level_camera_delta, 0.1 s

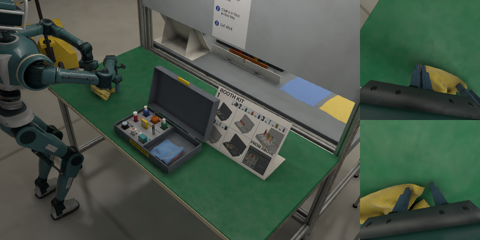R -398 1279 1785, -3 100 1, 84 3 -53, 49. L -555 1252 1876, -1 100 1, 98 1 -21, 2. Base. Camera 2094, 1 65 76, 100 -1 0

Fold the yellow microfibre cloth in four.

R500503500 L500500500500500500501 B500500500
